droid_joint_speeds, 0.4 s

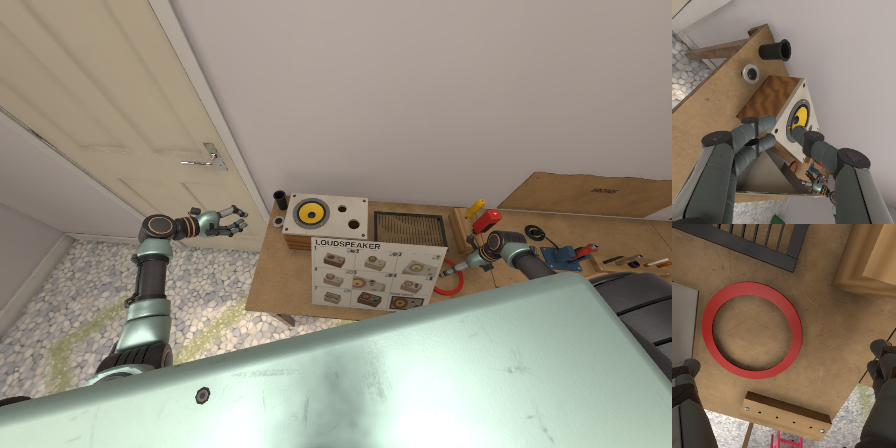R joints -15 45 71 54 -61 68, 299 -551 847, 2 4 -100, 9 -100 -4, 126, tips 0 -95 132, 12 93 134, -12 94 134. L joints 12 19 81 66 -70 111, 576 207 1031, 41 -68 -61, 32 -52 79, 17, tips 0 17 145, 12 -16 147, -12 -17 147. Torso joints 924. Base. Camera 118 -16 1670, 50 -11 -86, -21 -98 0

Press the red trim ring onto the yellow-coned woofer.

[-0.13, -0.10, 0.45, -0.34, -0.20, -0.02, 0.00, 0.000, 0.000, 0.000, 0.000, 0.000, 0.000, 0.000, 0.000, 0.000, -0.01, 0.00, 0.01, 0.00, 0.00, 0.01, 0.87, 0.000, 0.000, 0.000, 0.000, 0.000, 0.000, 0.000, 0.000, 0.000, 0.000, 0.000, 0.000, 0.000]
